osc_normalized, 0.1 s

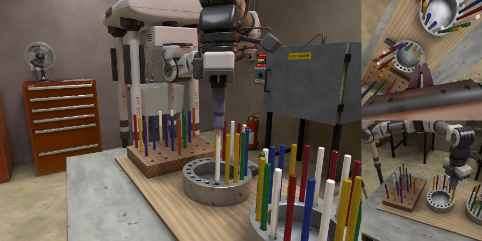R 834 -218 183, 1 0 -100, 79 -62 0, 7. Base. Camera 1190 -480 289, -86 45 -23, 46 89 -2

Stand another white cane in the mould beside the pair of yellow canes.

[-0.003, 0.000, -0.009, 0.000, 0.000, 0.000, 0.99, 0.000, 0.000, 0.000]
